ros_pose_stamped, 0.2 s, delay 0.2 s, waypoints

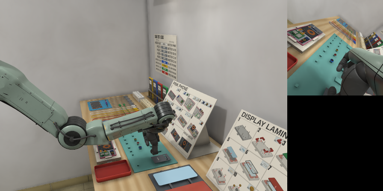R 609 240 44, -1 4 -100, -32 95 4, 31, tips 22 22 131, 21 91 132, 8 53 89, -13 49 79. Camera 619 -724 603, -3 96 -29, 100 1 -5
pose: {position: {x: 0.6085, y: 0.2401, z: 0.0442}, orientation: {x: -0.160, y: 0.987, z: 0.018, w: 0.000}}
gripper: {position: 0.0307}
thumb: {thumb_x: 0.0218, thumb_y: 0.0220, thumb_z: 0.1305}
index: {index_x: 0.0214, index_y: 0.0909, index_z: 0.1321}
middle: {middle_x: 0.0077, middle_y: 0.0527, middle_z: 0.0891}
ring: {ring_x: -0.0133, ring_y: 0.0485, ring_z: 0.0792}

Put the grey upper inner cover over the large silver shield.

pose: {position: {x: 0.6530, y: 0.2136, z: 0.0311}, orientation: {x: -0.167, y: 0.986, z: 0.017, w: 0.017}}
gripper: {position: 0.0306}
thumb: {thumb_x: 0.0217, thumb_y: 0.0218, thumb_z: 0.1306}
index: {index_x: 0.0218, index_y: 0.0910, index_z: 0.1324}
middle: {middle_x: 0.0077, middle_y: 0.0527, middle_z: 0.0884}
ring: {ring_x: -0.0133, ring_y: 0.0486, ring_z: 0.0781}
